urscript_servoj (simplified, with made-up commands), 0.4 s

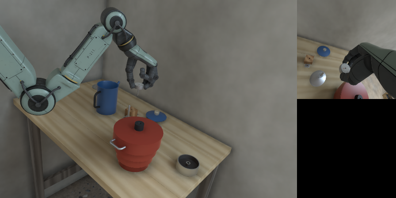R joints 37 25 121 1 -108 0, 536 -316 248, 1 0 -100, 81 -59 0, 30, tips 20 31 148, 31 81 151, 8 80 148, -14 50 72. Torso joints 657. Base. Camera -172 -747 589, 79 43 -43, 53 -84 14
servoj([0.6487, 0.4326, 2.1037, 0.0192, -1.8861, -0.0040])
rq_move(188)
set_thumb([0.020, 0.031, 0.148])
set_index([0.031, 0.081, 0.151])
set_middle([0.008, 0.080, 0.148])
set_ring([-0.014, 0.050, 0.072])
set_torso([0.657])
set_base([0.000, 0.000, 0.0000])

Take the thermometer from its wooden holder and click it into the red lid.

servoj([0.8198, 0.3834, 2.1605, 0.0179, -1.8989, -0.0154])
rq_move(221)
set_thumb([0.024, 0.060, 0.139])
set_index([0.028, 0.062, 0.145])
set_middle([0.008, 0.072, 0.145])
set_ring([-0.014, 0.050, 0.071])
